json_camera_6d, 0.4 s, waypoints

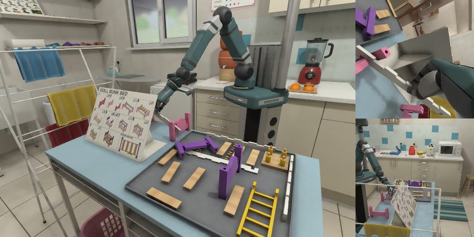R -107 -40 969, -38 77 52, -59 23 -77, 0, tips 15 36 124, 17 54 126, 6 44 66. Base. Camera 462, -4 -93 -37
{"arm": {"position": [-0.107, -0.040, 0.969], "rotation": [0.710, 0.600, -0.369, -0.594, 0.228, -0.772], "gripper": 0.000, "thumb": [0.015, 0.036, 0.124], "index": [0.017, 0.054, 0.126], "middle": [0.006, 0.044, 0.066]}, "base": [0.000, 0.000, 0.000]}

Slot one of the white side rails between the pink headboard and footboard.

{"arm": {"position": [-0.119, -0.013, 0.988], "rotation": [0.696, 0.611, -0.378, -0.604, 0.214, -0.768], "gripper": 0.000, "thumb": [0.017, 0.045, 0.121], "index": [0.018, 0.043, 0.122], "middle": [0.006, 0.044, 0.065]}, "base": [0.000, 0.000, 0.000]}
